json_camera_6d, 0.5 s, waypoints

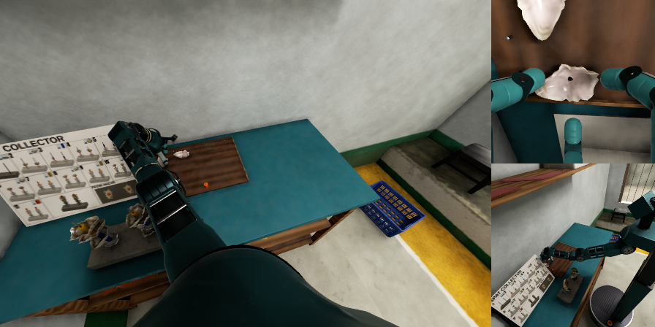R -395 -27 761, -9 54 84, -27 79 -54, 59, tips 0 -38 153, 33 19 152, -33 19 152. Base. Camera 626, 0 -64 -77
{"arm": {"position": [-0.395, -0.027, 0.761], "rotation": [0.958, 0.278, -0.074, -0.273, 0.795, -0.542], "gripper": 0.059, "thumb": [0.000, -0.038, 0.153], "index": [0.033, 0.019, 0.152], "middle": [-0.033, 0.019, 0.152]}, "base": [0.000, 0.000, 0.000]}

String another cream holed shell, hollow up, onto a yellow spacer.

{"arm": {"position": [-0.397, -0.010, 0.784], "rotation": [0.958, 0.278, -0.073, -0.273, 0.795, -0.541], "gripper": 0.056, "thumb": [0.000, -0.036, 0.152], "index": [0.032, 0.018, 0.152], "middle": [-0.032, 0.018, 0.152]}, "base": [0.000, 0.000, 0.000]}
